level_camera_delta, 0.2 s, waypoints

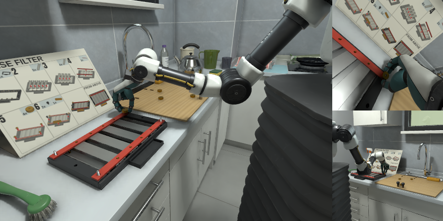R -175 313 692, 1 100 0, -94 0 35, 27, tips 15 26 124, 24 67 125, 6 68 126, -10 40 62, -22 40 55. Base. Camera 359, -1 43 91, 100 2 0

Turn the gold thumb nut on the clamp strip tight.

R499500500499440500501t500500500i499501500m500500500r500500501l500500502 B500500500
